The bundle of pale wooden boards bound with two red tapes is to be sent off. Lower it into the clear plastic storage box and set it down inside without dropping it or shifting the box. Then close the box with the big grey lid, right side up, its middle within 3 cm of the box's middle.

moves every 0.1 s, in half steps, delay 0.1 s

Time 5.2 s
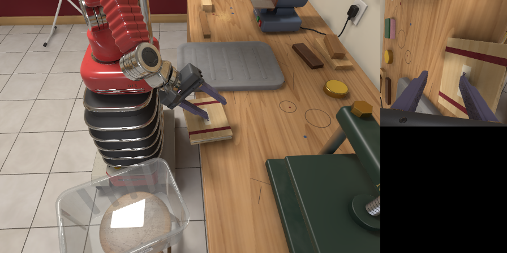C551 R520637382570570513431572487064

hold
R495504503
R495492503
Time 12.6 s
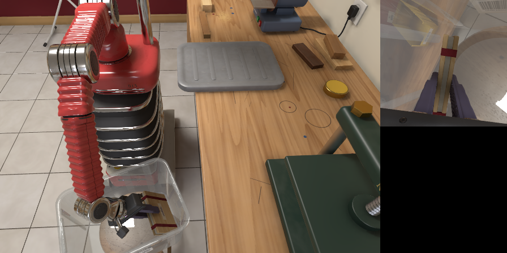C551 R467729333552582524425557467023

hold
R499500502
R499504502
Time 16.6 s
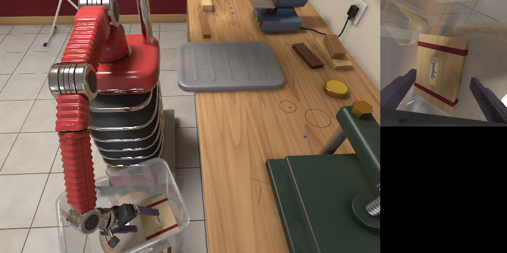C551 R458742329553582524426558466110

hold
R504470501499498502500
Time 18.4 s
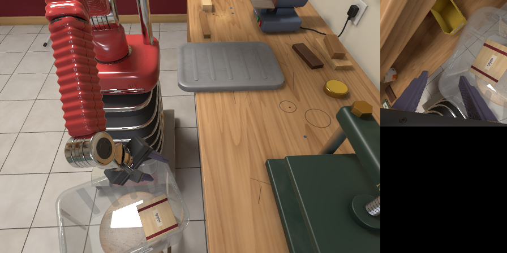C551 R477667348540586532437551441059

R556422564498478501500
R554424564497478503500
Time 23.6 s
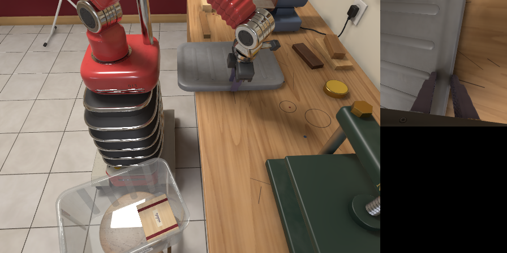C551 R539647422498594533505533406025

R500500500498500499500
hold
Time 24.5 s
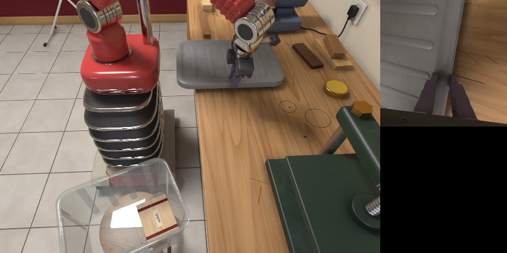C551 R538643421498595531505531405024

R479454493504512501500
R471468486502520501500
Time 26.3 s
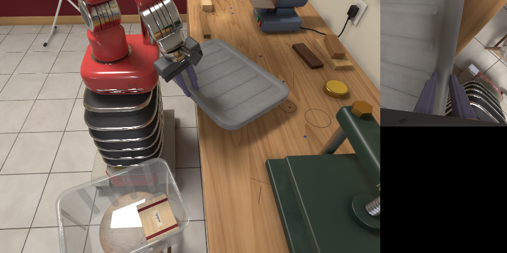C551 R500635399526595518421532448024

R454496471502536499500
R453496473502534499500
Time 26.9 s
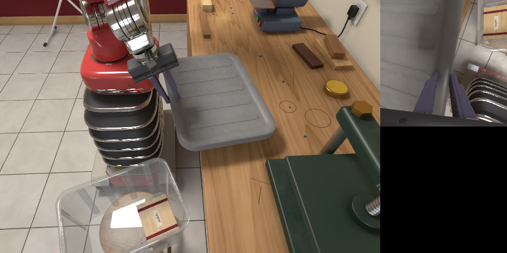C551 R484635389531595505406532486024

R451496473501534498500
R452496471501534498500
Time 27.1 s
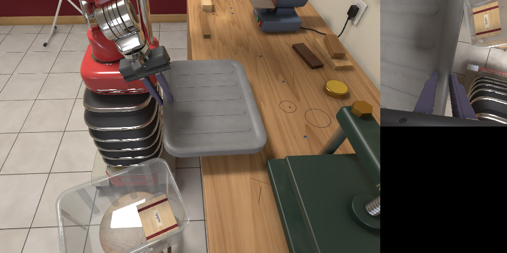C551 R480635386532595502405532496024

R452496471500534500500
R452496471498536499500
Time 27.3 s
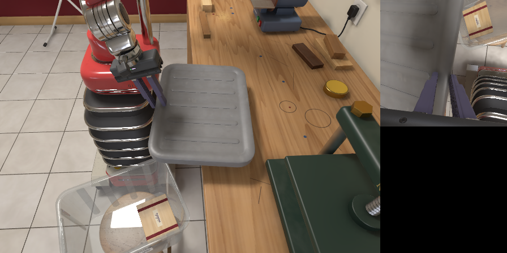C551 R474635382532595497406532512024

R452496471499536498500
R453496473499534498500
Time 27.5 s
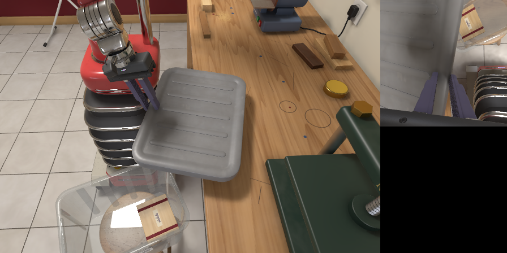C551 R470635380531595493408531521024

R451496473501534498500
R452494471500536500500
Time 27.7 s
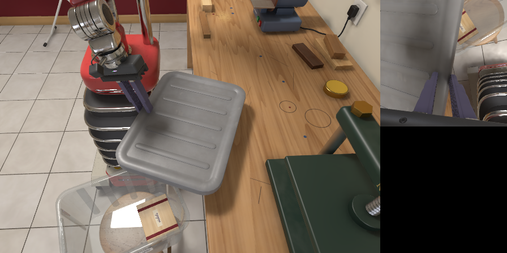C551 R465635377530595490411532533024

R452494471498536499500
R452496471498534499500
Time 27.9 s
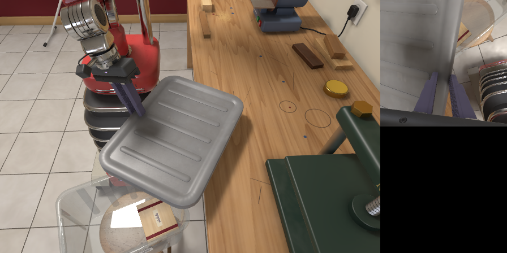C551 R460635374528595486417531546024

R451496473499534498500
R449496472499534498500
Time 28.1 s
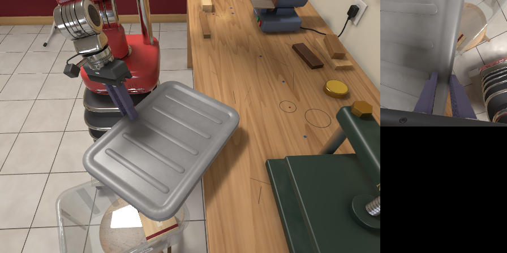C551 R455635371526595483423531556024

R451496473498534499500
R451498473498534499500
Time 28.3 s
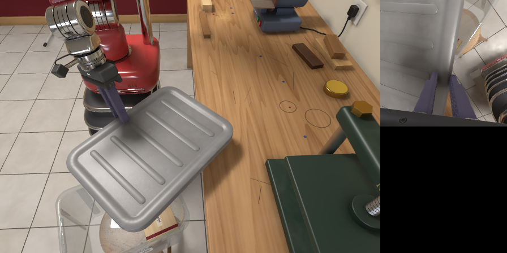C551 R449635368523595479431531566024

R454500471498534499500
R457510474496530499500
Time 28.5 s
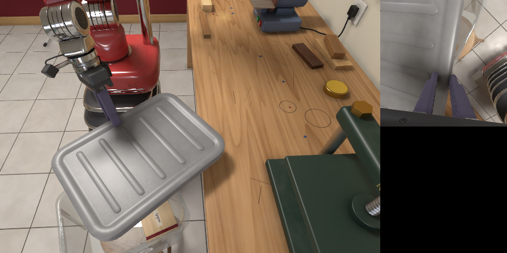C551 R444635365520595476441531574024

R463522476498526499500
R468536479498520499500
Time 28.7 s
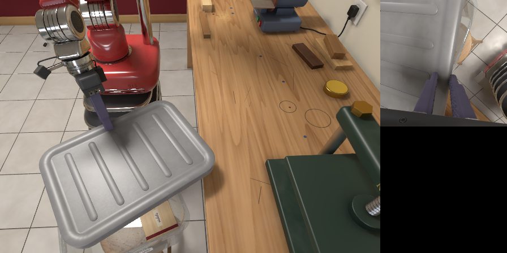C551 R440637362517595474449531580024

R474548481498516499500
R481562485496512499500
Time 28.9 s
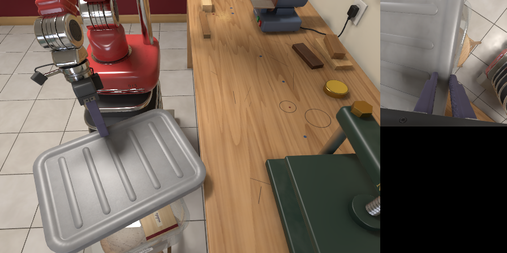C551 R436643360515595473456531585024

R485574486498510499500
R491584487
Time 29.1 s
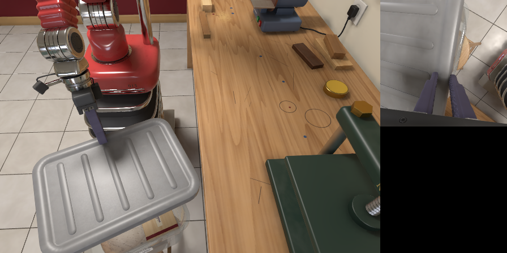C551 R435649358514595472459531586024

R497594487
R499598489
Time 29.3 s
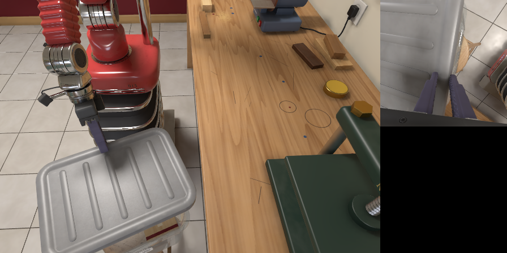C551 R434661356513595473460531587024

R498598491
R500586494
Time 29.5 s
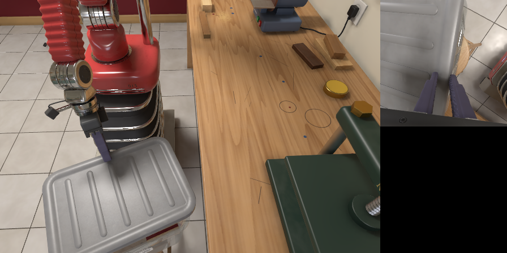C551 R433670355513595473460530587024

R500570494
R500546494
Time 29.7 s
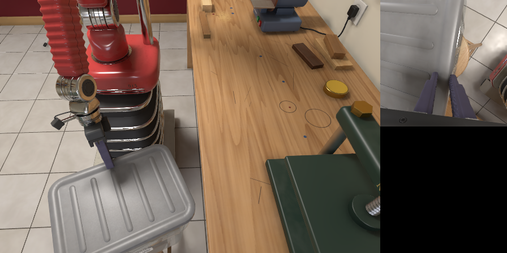C551 R433679355513595472460531587024

R499530496
R501512496
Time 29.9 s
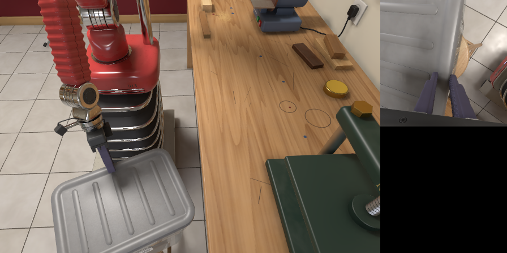C551 R433684354513595472460531586024

hold
hold
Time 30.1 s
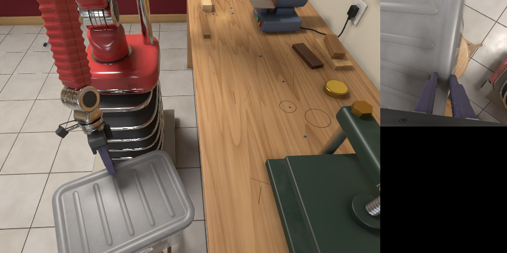C551 R433686354513595472460531586024

R502492499496502499500
R502492499494502498500
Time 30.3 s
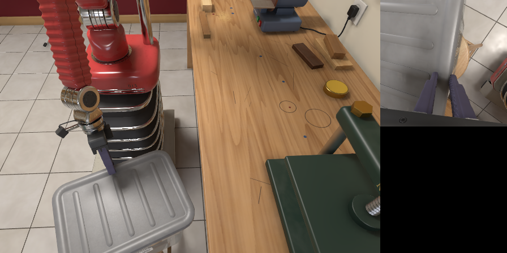C551 R433686354513595472460531586024

hold
hold
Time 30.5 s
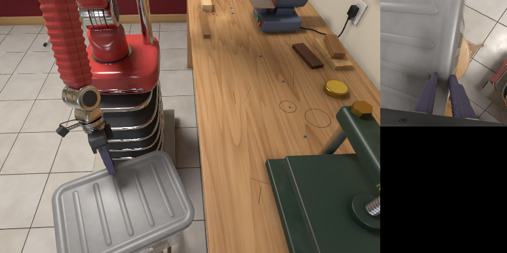C551 R433686354513595470461532586024

hold
hold
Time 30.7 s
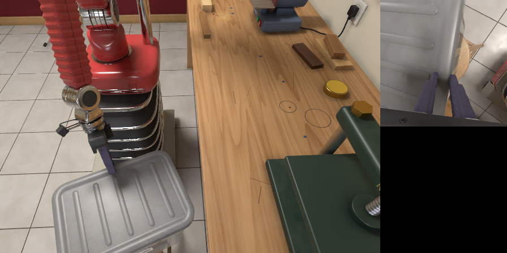C551 R433686354513595471461532586024

hold
R503490497496500499500
R503488495
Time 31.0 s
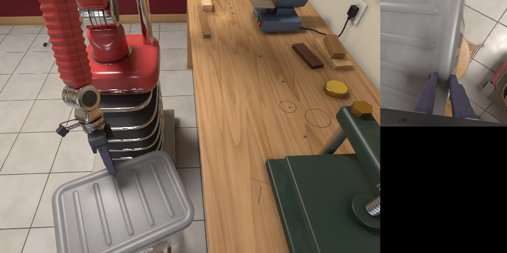C551 R433686354513595471461532586024

hold
hold
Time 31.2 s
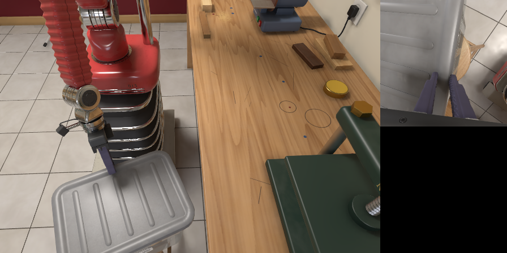C551 R433685354513594470461533586024

hold
R501494498
R497498497499502498500
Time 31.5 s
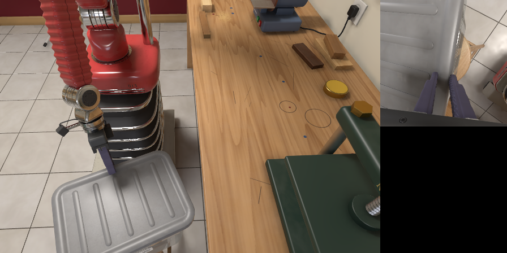C551 R433685354513594470461533586024

R494500498
R492500498
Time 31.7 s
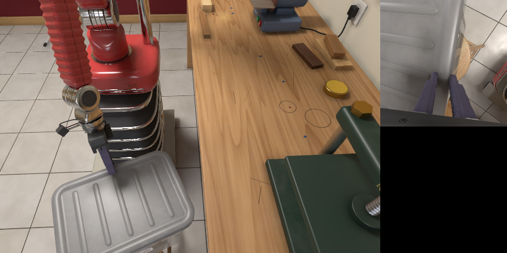C551 R433686354514594470461533586024

R492500498
R495502497497502497500
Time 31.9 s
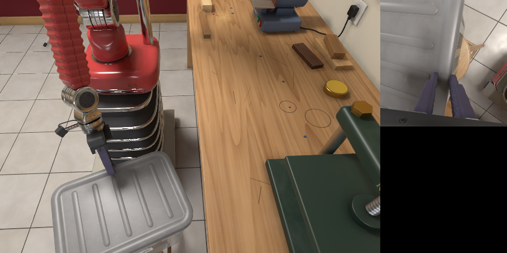C551 R432686354514594470462533586024

R499504498
R501504498498500499500
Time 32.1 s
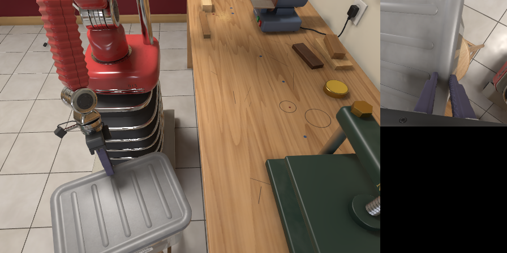C551 R431688354515594469463534586024

R501502496
R501502496
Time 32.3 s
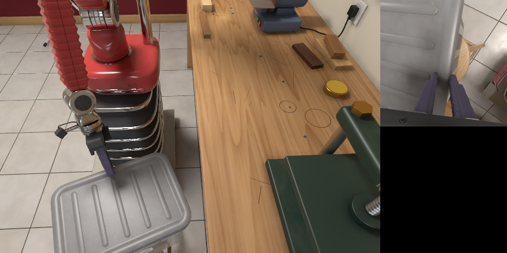C551 R431689354514594470463534586024

R501502496
R502504499
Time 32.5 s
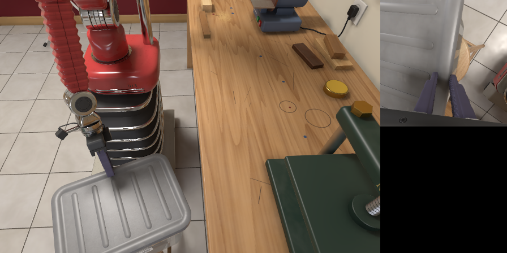C551 R431690354514594469462534586024

R501506498
R501504498
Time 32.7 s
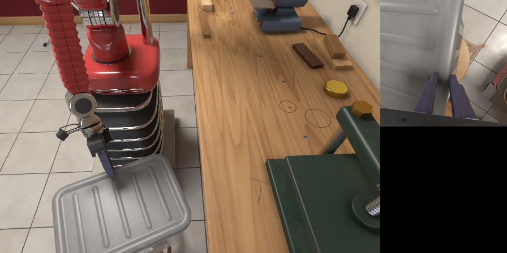C551 R431691354514594469462534586024

R501500498
R501498498
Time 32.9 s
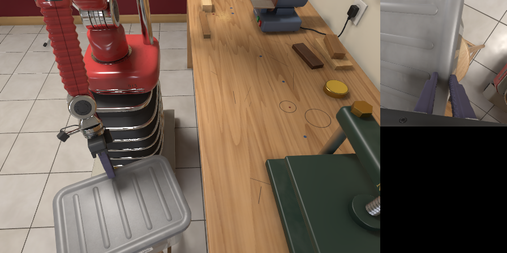C551 R431692354514594469462534586024

R501496498
R501498498
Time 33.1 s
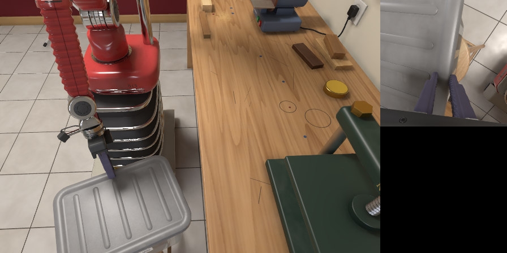C551 R431693354514594469462534586024

hold
R501498498
